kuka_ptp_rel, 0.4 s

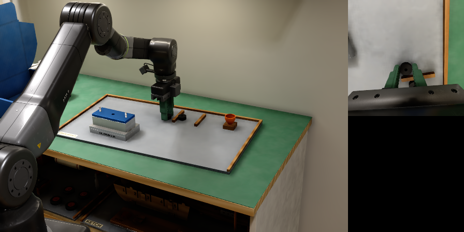R joints 3 70 39 0 70 -81, 768 -106 26, 0 0 -100, 97 -22 0, 27. Torso joints 467. Camera -561 -582 720, 85 29 -44, 30 -95 -4

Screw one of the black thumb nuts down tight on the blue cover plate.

PTP_REL {A1 -0.06, A2 -0.93, A3 -0.03, A4 0.01, A5 1.01, A6 0.07}
GRIP(16.9)
